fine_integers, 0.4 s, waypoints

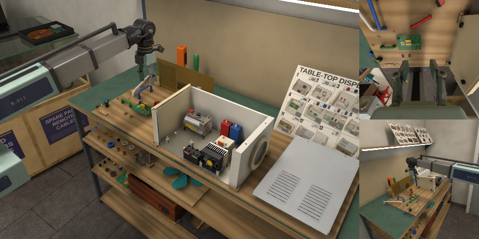R 746 -79 197, -7 -1 -100, 0 -100 1, 50. Base. Camera -33 -926 829, 61 52 -60, 63 -77 -2
74560,-7932,19677,31335,8,-1165,5046,0,0,0

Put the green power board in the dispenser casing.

75450,-3337,8570,31402,8,29,5117,-23,5,0
